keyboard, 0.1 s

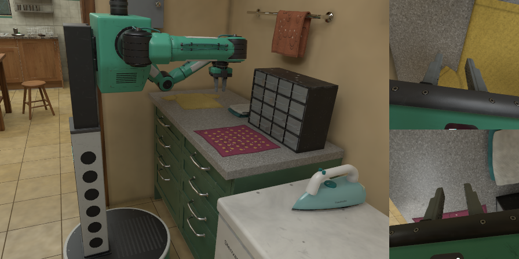R 161 416 1631, -1 100 0, 94 1 33, 34. L 184 448 1896, 20 98 7, -92 21 -32, 39. Base. Camera 1485, 2 38 93, 100 -5 0

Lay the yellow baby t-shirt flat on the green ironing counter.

R> w2 L> f1 w2 B 2 21 0.0
